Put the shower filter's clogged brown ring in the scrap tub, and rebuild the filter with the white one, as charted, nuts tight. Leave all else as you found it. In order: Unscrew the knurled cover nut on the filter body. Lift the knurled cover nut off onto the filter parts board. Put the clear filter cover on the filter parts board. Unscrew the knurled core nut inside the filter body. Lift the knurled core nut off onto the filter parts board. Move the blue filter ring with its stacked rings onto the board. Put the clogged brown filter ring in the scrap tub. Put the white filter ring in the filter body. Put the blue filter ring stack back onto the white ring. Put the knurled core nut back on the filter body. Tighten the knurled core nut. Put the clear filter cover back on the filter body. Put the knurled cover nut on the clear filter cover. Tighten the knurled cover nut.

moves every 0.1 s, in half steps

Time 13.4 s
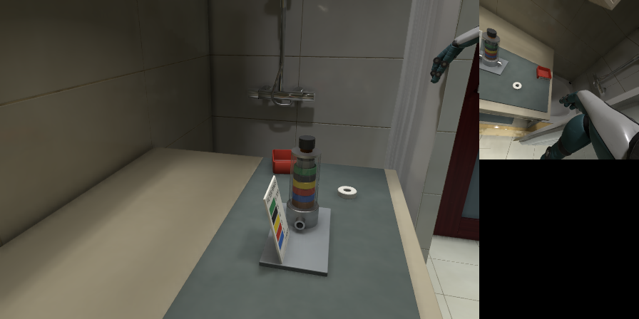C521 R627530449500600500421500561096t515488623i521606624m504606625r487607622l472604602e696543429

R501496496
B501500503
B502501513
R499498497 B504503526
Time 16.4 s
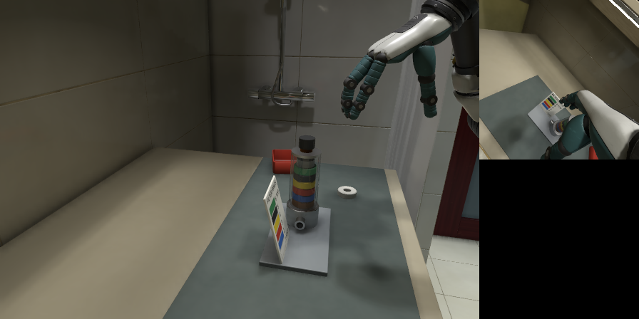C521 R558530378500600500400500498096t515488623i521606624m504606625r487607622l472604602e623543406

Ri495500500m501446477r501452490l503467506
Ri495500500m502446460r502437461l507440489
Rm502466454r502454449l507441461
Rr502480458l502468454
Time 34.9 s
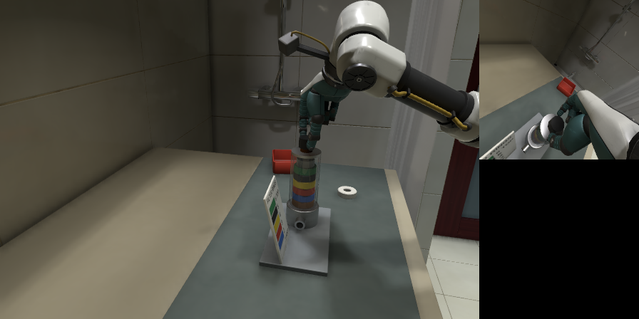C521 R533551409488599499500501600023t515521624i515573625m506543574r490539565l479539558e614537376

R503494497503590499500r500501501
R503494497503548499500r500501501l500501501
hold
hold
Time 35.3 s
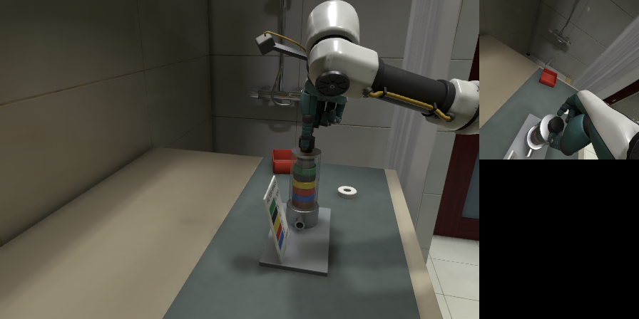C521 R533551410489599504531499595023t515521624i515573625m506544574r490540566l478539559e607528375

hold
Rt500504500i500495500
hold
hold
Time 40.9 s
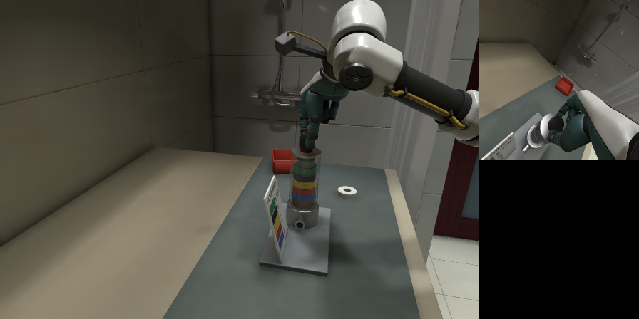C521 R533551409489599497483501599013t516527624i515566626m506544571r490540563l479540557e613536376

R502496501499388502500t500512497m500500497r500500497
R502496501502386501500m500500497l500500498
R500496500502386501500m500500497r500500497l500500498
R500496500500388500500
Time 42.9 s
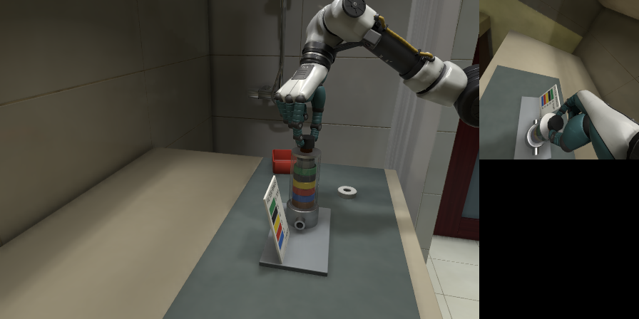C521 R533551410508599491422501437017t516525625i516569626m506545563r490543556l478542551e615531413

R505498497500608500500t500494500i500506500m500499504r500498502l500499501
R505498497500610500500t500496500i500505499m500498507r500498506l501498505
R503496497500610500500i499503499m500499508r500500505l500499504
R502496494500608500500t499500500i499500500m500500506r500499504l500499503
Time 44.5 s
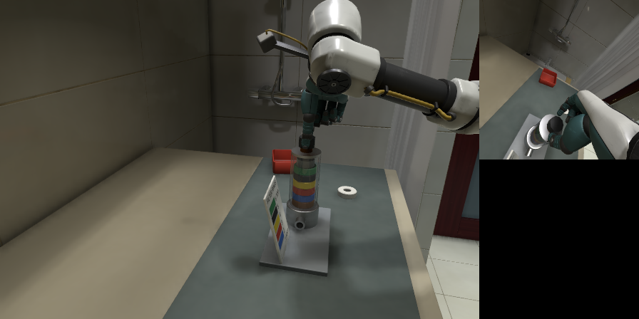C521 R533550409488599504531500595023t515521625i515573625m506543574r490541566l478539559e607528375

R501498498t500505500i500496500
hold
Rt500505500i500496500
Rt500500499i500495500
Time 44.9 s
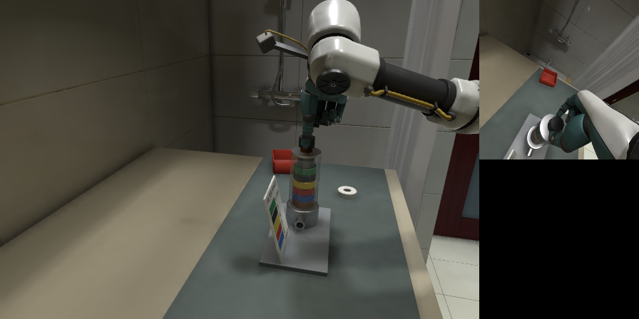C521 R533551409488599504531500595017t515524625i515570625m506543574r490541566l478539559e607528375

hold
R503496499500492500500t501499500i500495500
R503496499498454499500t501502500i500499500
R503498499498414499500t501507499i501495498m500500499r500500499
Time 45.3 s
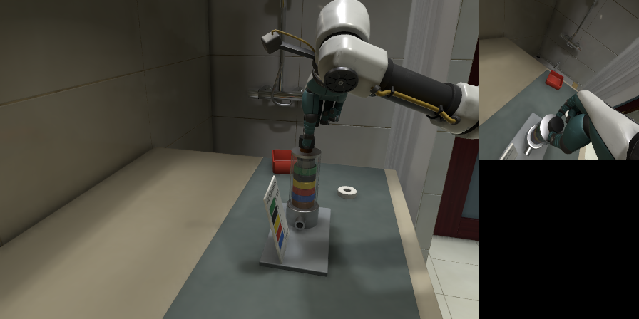C521 R533551409489599500509501600016t515524624i515567626m506543574r490541566l478539559e609531375

R504498499500394500500t501509499i501493498m500500497r500500497l501500497
R502496501502390501500t500508498i501492498
R502494501502386501500t500508498i501491498m500500497r500500497
R500494500499386502500t499509498i501490498m500500497r500500497l501501498
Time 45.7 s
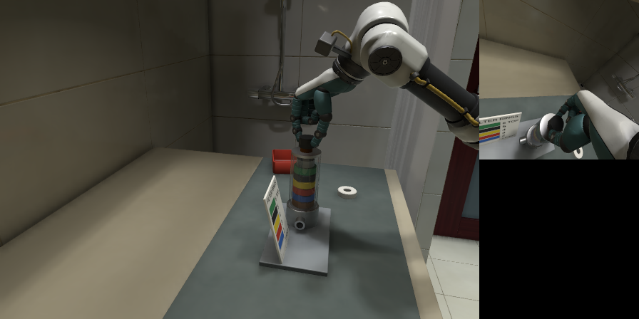C521 R533551409492599492434500575013t516527624i516566625m506543570r490541562l479539556e620544381

R500494500499388502500m500500497l501501498
R500494500500390500500t499509498i501489497m500500497r500500497l500500498
R501494498500392500500t499510498m500500497r500500497l500500498
R501494498498390499500
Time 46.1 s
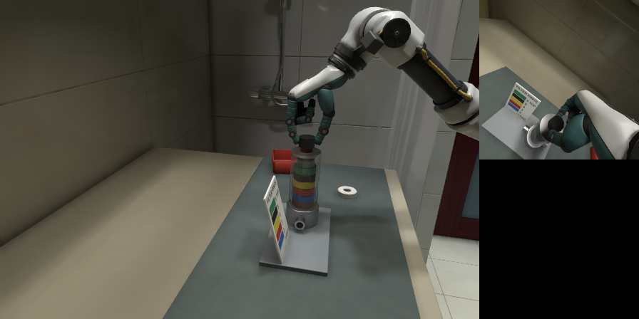C521 R533551409500599489400500504013t516527624i515566625m506543567r490540559l479540554e624545400

R501496498498390499500m500500497r500501497l500501498
R501496498498388499500
R503494499498390499500
R503494499498396499500m500501498r499501499l500501499
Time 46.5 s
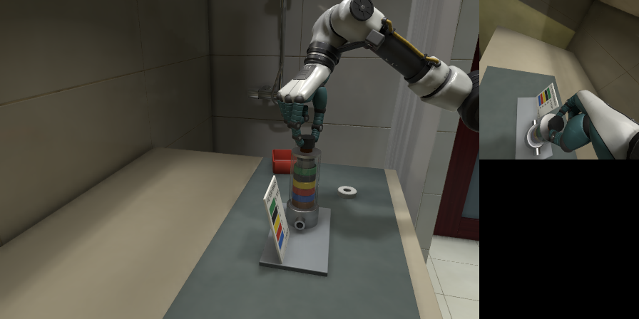C521 R533551409508599492427500431013t516527624i515566625m506543564r490541557l479541552e617534413

R503494499498418499500
R503494499498456499500
hold
hold
R504494499500500500500
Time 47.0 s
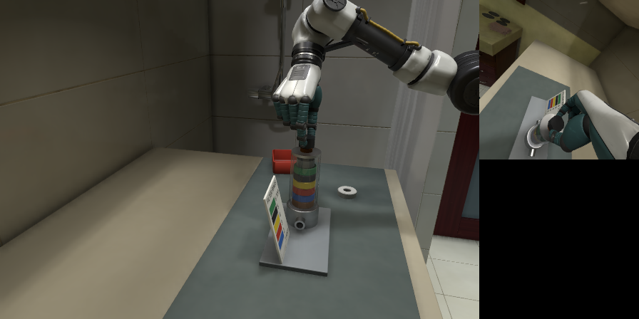C521 R533551409510599494450500414013t516527624i515566625m506544563r490542556l478542551e610525412

hold
hold
Rt500505499i501494499
R502494501500506500500t500501500i500499500
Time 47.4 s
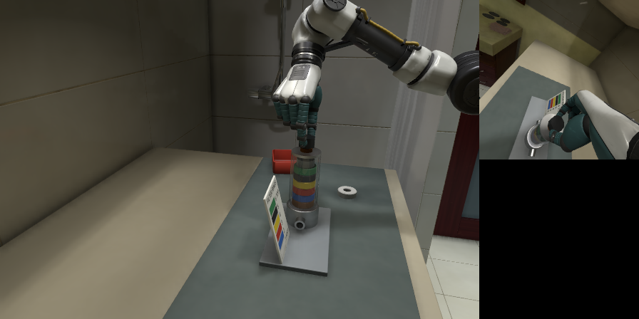C521 R533551409510599494449500414014t515527624i515567625m506544563r490542556l478542551e610525412

R502496501500540500500t500498500i500502500
R504496499503574499500t500496500i500504500
R506496500502596501500t500495500i500504500
R505496497500606500500t500496500
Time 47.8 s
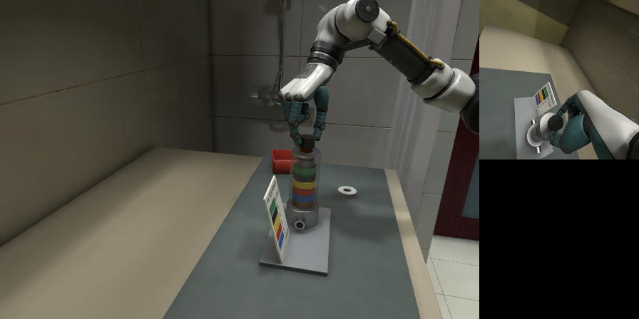C521 R533550410506599490411500454020t516523624i515572626m506544563r490542556l478542551e619535413

R503498497498610499500
R502498494500610500500m500500501
R502498494502610501500i500501500m500499505r500499502l500499504
R504498495502610501500m500499506r500499506l500499503
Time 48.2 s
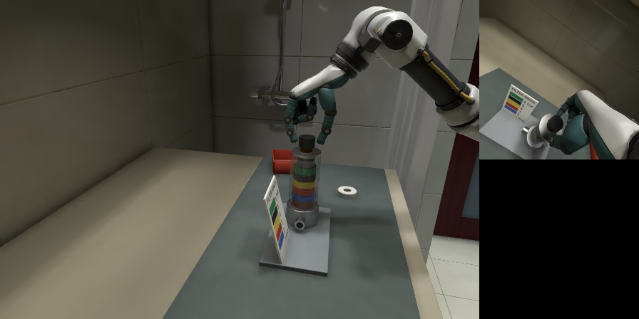C521 R533550410496599488405500532022t516521624i515572626m506544565r490541557l478541553e624545399

R504498495501610498500m500500507r500499505l501498506
R504498495501612498500m500500506l501499504
R504498495501614498500t499499500m500500505r500500502l500500503
R502498494501614498500r500500502l500500502
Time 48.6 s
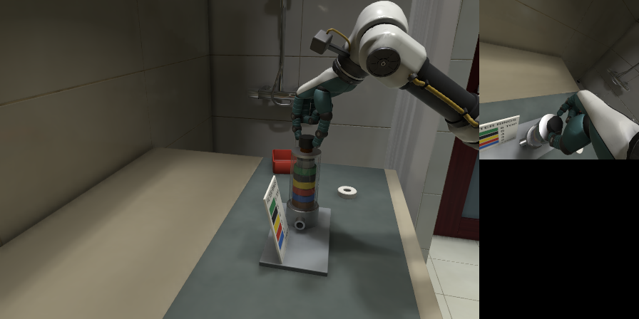C521 R533551410488599494458501591022t515521624i515573626m506543573r490541562l478540558e619543380

R500498494501614498500m500500502r500500502
R501496492501612498500r500500502
R504496495503594499500r500500502l501500501
R503494497503552499500
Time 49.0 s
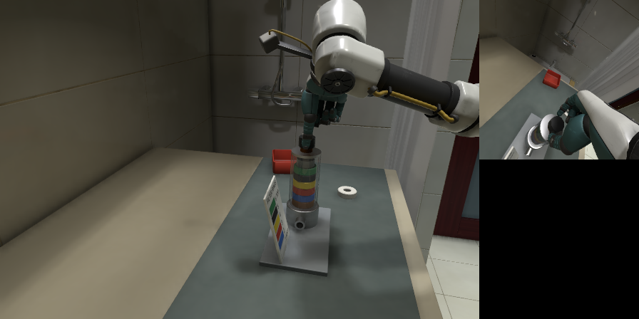C521 R533551409488599504528500596023t515520624i515573626m506543574r490541565l479539559e608530375

Rr500500502
hold
hold
Rt500505500i500494500
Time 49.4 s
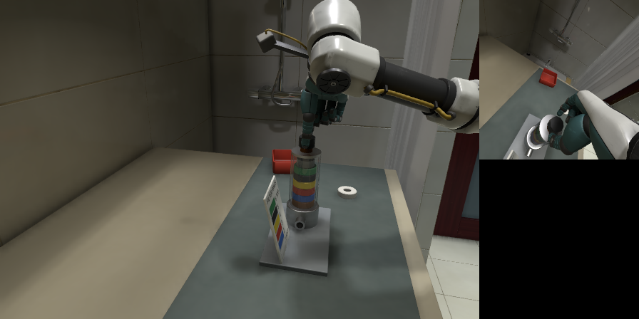C521 R533550409489599504531500595023t515521624i515573626m506543574r490541566l479540559e607528375

hold
Ri500494500
Rt500499500i500494500
Rt500501500i500498500
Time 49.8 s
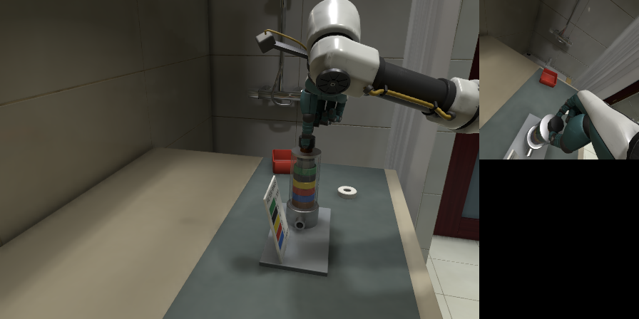C521 R533550409489599504530500595017t515523624i515567626m507543574r490541566l479540559e607528375

R503498499500492500500t501505499i501494498m500500499r500500499l500500499
R503498499498456499500t501509498i501491497m500500497r500500497l500500497
R503498499498416499500t501507499i501494498
R504496499500394500500t500507499i501493499m500500497r500500497
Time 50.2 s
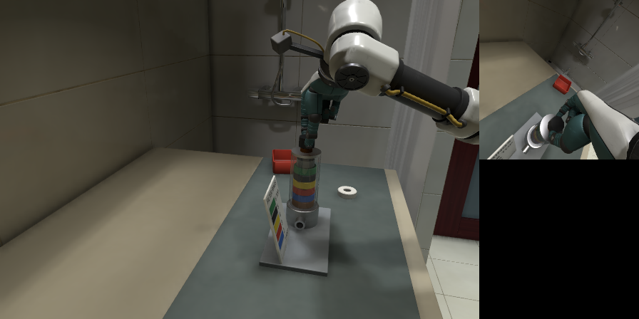C521 R533551409489599498489501599015t516525624i515566625m507543571r490541564l479540557e612535376

R503496499501388503500i501492499m500500497r500500497l501501498
R502496501501386503500t499508499i501490498m500500497l501501498
R502496501500386500500t499509498i501489497m500500497r500500497l501501498
R500496500500390500500t499510498i502488497m500500497r500500497l500500498
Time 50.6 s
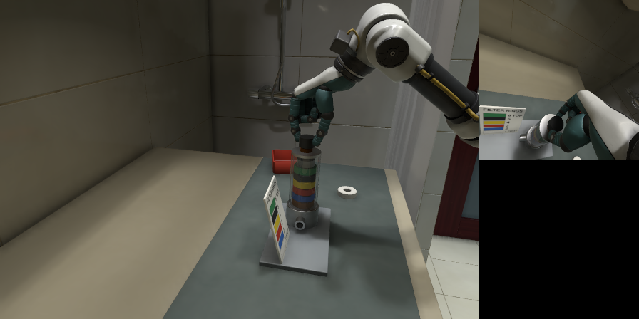C521 R533550409493599490420500560014t516525624i515566626m507544568r490541561l479541555e622545385

R500496500500390500500t499510497i502488496m500500497l500500498
R503496499500390500500m500500497r500501497l500500498
R501496498500390500500t498511497m500500497l500501498
R501496498498390499500
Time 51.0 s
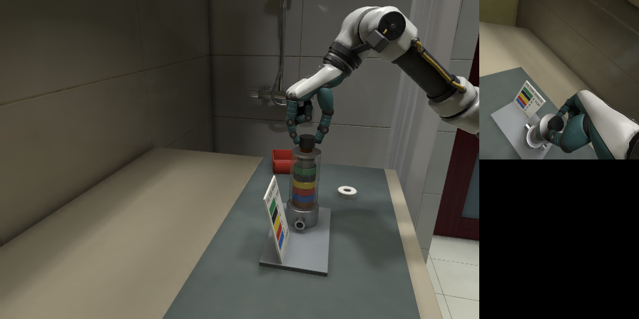C521 R533551409502599489401500484014t516526624i515566625m507544564r490541557l478541552e623543405

R501496498498390499500
R503496499498392499500t499510498i502488497m500501499r500501499l500501499
R502496501498396499500
R503494499498418499500
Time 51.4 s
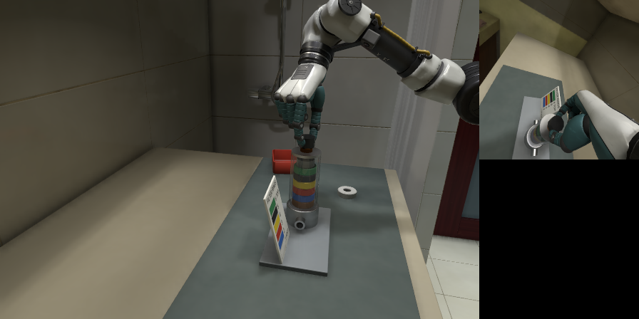C521 R532550409509599493440500420014t515526624i516566625m507544563r490542556l478542551e614530413

R503494499498456499500
R504494499499486497500
hold
hold
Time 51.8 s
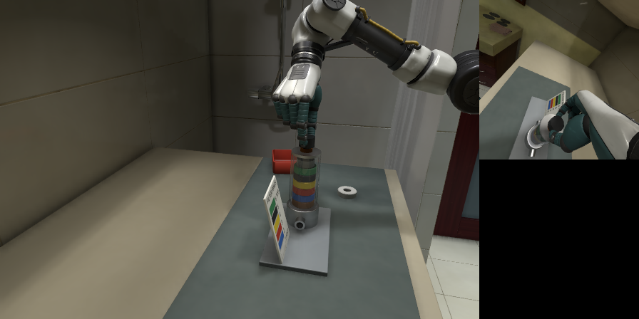C521 R533550409510599493450500414014t515526624i516566625m507545563r490542556l478542551e610525412

Rt500505499i501493499
R502496501502508501500t500501500i500499500
R504496501502540501500t500498500i500502500
R504496501500574500500t500496500i500503500
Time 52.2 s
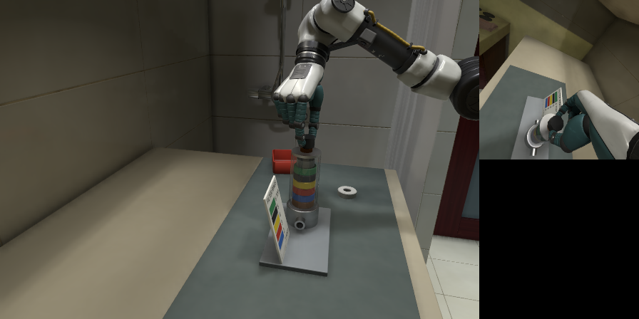C521 R533550409509599493434500425017t515525624i516569626m507545563r490542556l478542551e612528413

R504498499500596500500t500495500i500503500
R505498497500608500500t500497500
R504498495500610500500i500501499
R504496495500610500500i500501499m500500502r500499501l500499501
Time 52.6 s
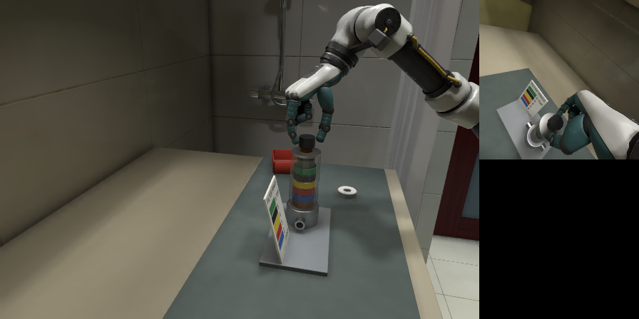C521 R533550410501599488400500493021t515521624i516571625m507545563r490542556l478542551e623542408

R502496494500610500500t500499500m500499506r500499504l500500503
R503498497500608500500i499501500l500499504
R503498497501610498500m500500506r500499507l501498506
R504498495503612499500m499500506l501498503
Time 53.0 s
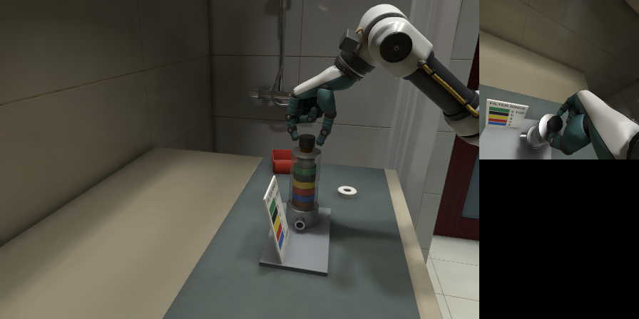C521 R533550410491599490425500566022t515521624i515572625m507544570r490540562l478540556e623546389

R503496492503612497500r500499505l500499502
R503498492501614498500l500500502
R502496494501614498500m500500502
R502498494501610498500l501499502
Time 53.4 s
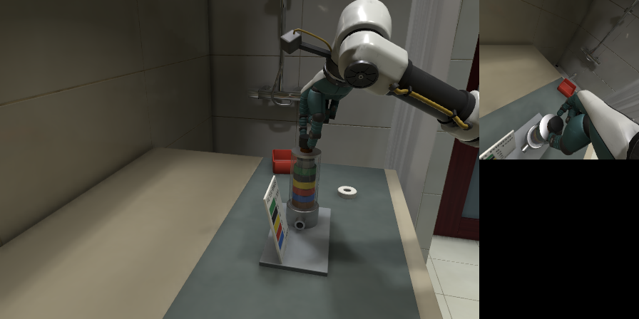C521 R533550409488599499498501600022t515521624i515573625m506543574r490540566l478540559e614537376

R502496494501594498500
R503494497503554499500
hold
R503496497
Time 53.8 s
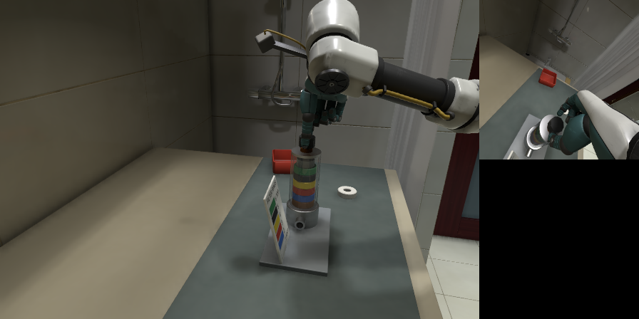C521 R533550410489599504531499595022t515521624i515573625m506543574r490540566l479539559e606527375

hold
hold
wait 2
R501498498
hold
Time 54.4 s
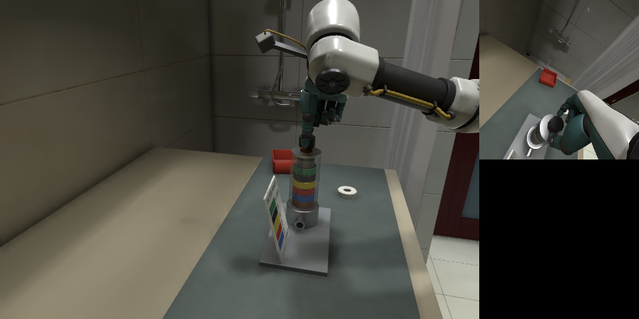C521 R533550409489599504531499595022t515521624i515573625m506543574r490540566l479539559e606527375

hold
hold
Rt500505500i500496500
hold
Ri500496500
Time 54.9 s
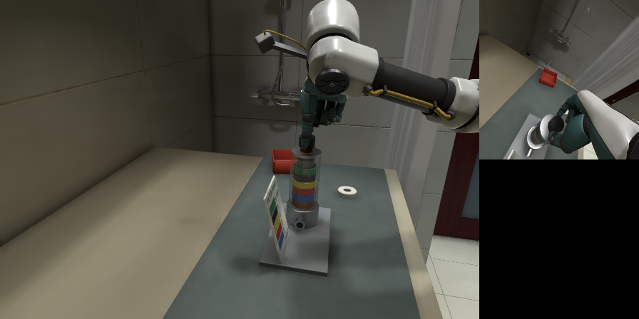C521 R533550409489599504531499595018t515524624i515570625m506543574r490540566l479539559e606527375

Rt500501500i500495500
Rt500499500
R503496499499492502500i500495500
R503496499497454501500t500504499i500497499
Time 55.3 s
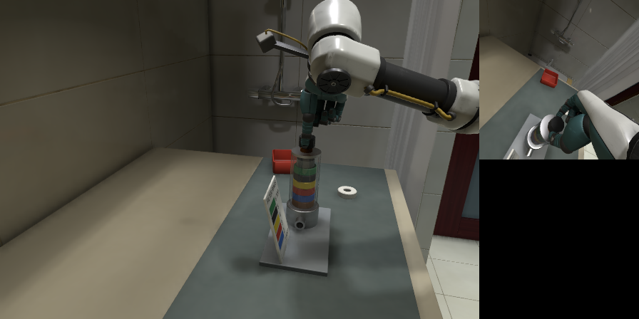C521 R533550409488599503525500597017t515523624i515567626m506543574r490540566l479539559e607528375

R503498499498414499500t501506499i501496499m500500497r500501498l500501498
R503496499500394500500t500506499r500500497l500500497
R502496501502388501500t500506499i501494499m500500497
R502496501502386501500t499507499i500493498m500500497r500500497l500500498
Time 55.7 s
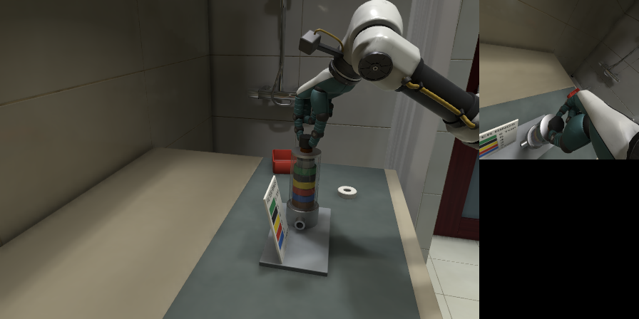C521 R533551409490599494451501587015t516525624i516567625m506543571r491540563l479539557e617541378

R502496501500386500500m500500497r500500497l500501498
R500496500500388500500t499509498i501492498m500500497l501501498
R500496500500390500500t499510498i501490498m500500497r500500497l501501498
R500496500500390500500t499512497i502490497m500500497l500501498
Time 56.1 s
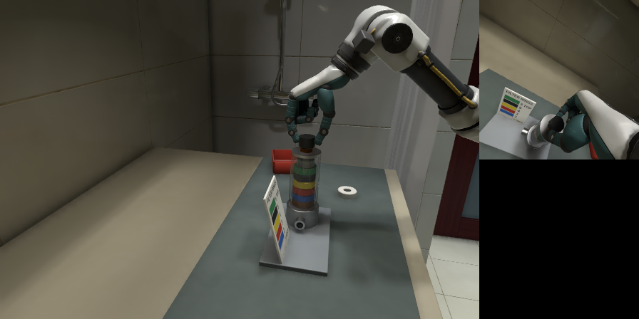C521 R533550409498599489403500524014t516526624i515566625m506543567r491540560l479540554e623546395

R500496500500390500500m500500497r500500497l500500498
R500496500498390499500m500500497r499501498l500500498
R500496500498388499500l500501498
R500494500498390499500
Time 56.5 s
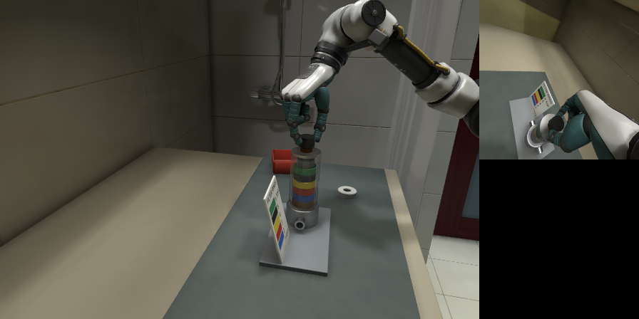C521 R533551409507599491416501446014t516526624i515566625m506543564r490541558l479541552e620537411

R501494498498396499500t498510498i501489498m500501499r500501499
R501494498498418499500
R501494498498458499500
R502494501498488499500t498511497m500501499r500501499
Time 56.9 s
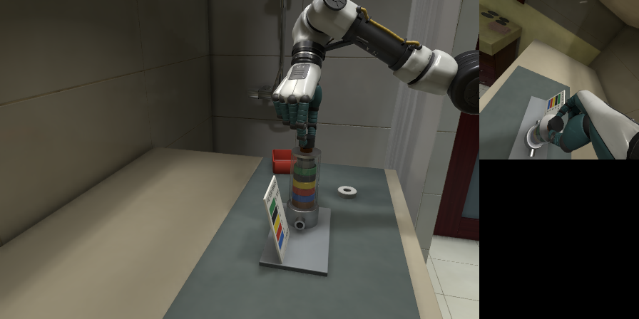C521 R532550409510599494449500414015t516525624i515565625m506544563r490541557l478542551e610525412

hold
hold
R502496501t499506499i501494499
R502496501501508498500t499500500i500499500
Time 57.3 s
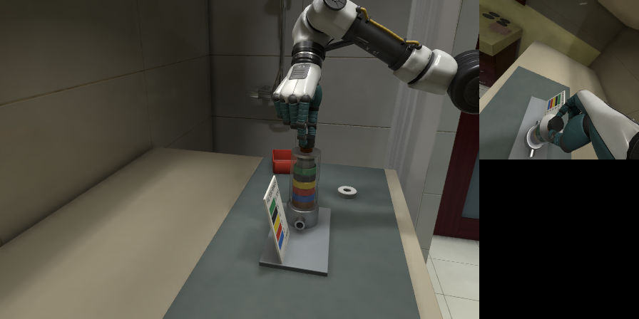C521 R532550409510599493449499414015t516526624i515566626m506545563r490542556l478542551e610525412

R502496501501540498500t500498500i500502500
R504496501501574498500t500496500i500504500
R506496502501598498500t500495500i500506500m500499503r500499502l500499501
R504496499500608500500t499496500i500506500m500499506r500499504l500498504
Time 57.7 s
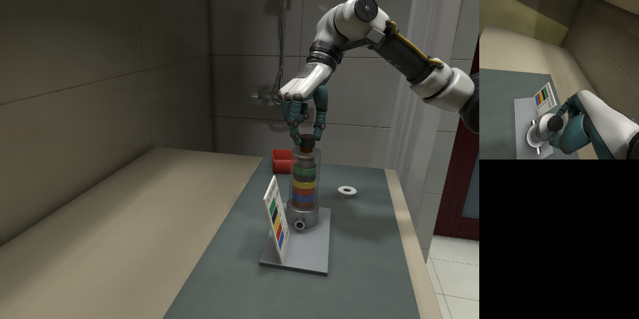C521 R533550410506599489411500454022t516521624i515571626m506545564r490542557l478541552e618535413

R503498497500612500500t499499500l500499503
R504498495500610500500i500501500m500500506r500499507l501499505
R504496495503610499500m500500506r500499505
R503496497503610499500r500499504l501499504
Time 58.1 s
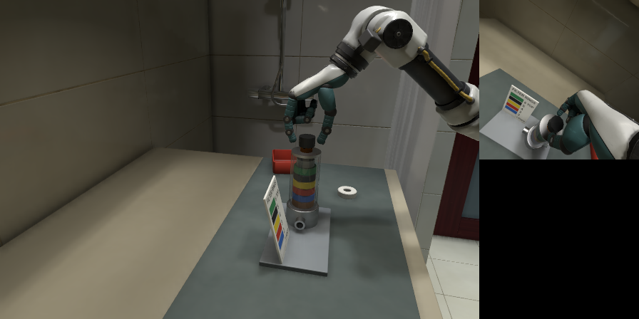C521 R533550409496599488405500532023t516521624i515574626m506544572r490540564l479540557e624545399

R503498497501610498500m500500503r500500502
R506498496501612498500r500500502l500500502
R504498495503614499500l500500501
R502496494503614497500m500500501l500500501
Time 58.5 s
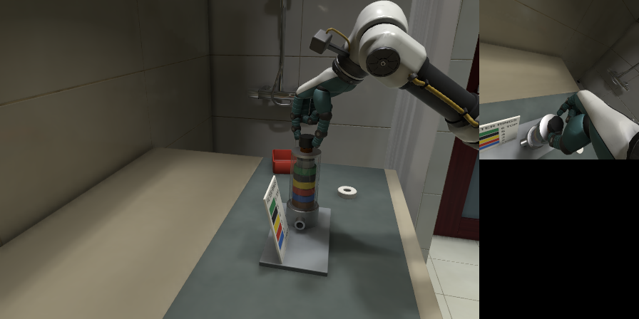C521 R533550409488599494459500591023t516521624i515573626m506544574r490540566l479539559e619543380

R502496494501614496500
R502496494501610498500
R503494497503592499500
R503494497503552499500
